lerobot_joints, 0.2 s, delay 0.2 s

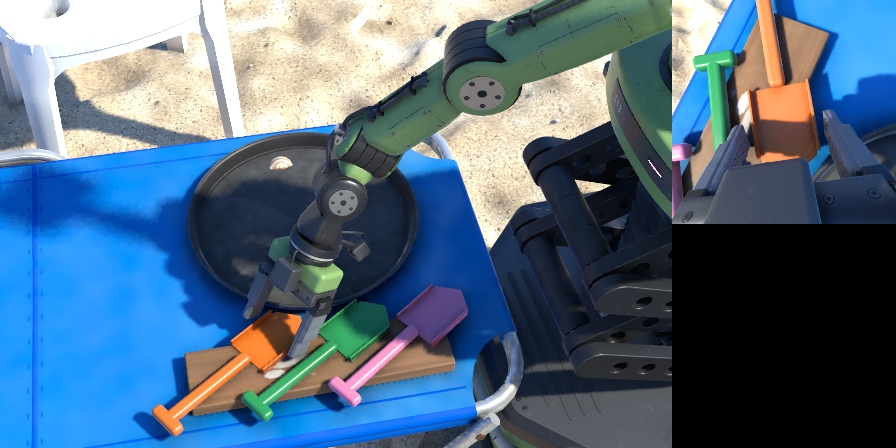R joints 19 116 1 32 -25 9 -42, 550 -48 339, 47 28 -84, 52 -85 0, 80. Torso joints 17. Camera 660 782 1544, -15 -63 -76, -97 23 0
{"j1.pos": 18.8, "j2.pos": 116.0, "j3.pos": 0.7, "j4.pos": 31.5, "j5.pos": -24.6, "j6.pos": 8.9, "j7.pos": -41.8, "grip.pos": 86, "t1.pos": 16.8}

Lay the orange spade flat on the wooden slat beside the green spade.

{"j1.pos": 18.4, "j2.pos": 105.0, "j3.pos": -3.0, "j4.pos": 51.6, "j5.pos": -26.9, "j6.pos": -0.5, "j7.pos": -43.1, "grip.pos": 100, "t1.pos": 16.8}
